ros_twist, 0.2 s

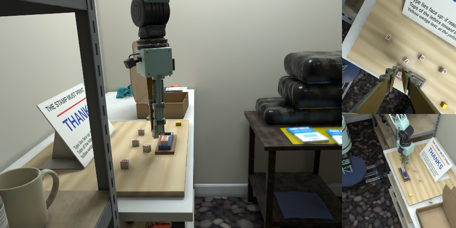R 532 -614 109, 0 1 -100, 40 -92 0, 21. Base. Camera 400 250 400, 10 -96 -28, -100 -9 -5

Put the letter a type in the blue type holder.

twist: {linear: {x: -0.013, y: -0.069, z: 0.005}, angular: {x: -0.01, y: 0.01, z: 0.72}}
gripper: {position: 0.000}
cmd_vel: {linear: {x: 0.000, y: 0.000}, angular: {z: 0.00}}
